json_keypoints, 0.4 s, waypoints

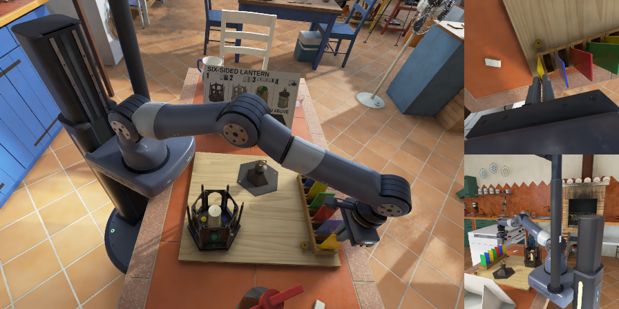R 731 24 148, -1 1 -100, -43 90 1, 7. Base. Camera 521 -353 748, -24 61 -75, 89 45 8
{"arm": {"points": [731.7, 22.4, 268.2, 736.7, 11.7, 148.1, 725.2, 36.1, 148.4]}, "base": [0.0, 0.0, 0.000]}

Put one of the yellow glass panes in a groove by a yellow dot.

{"arm": {"points": [731.7, 22.8, 270.3, 735.2, 15.1, 150.2, 726.6, 33.2, 150.5]}}
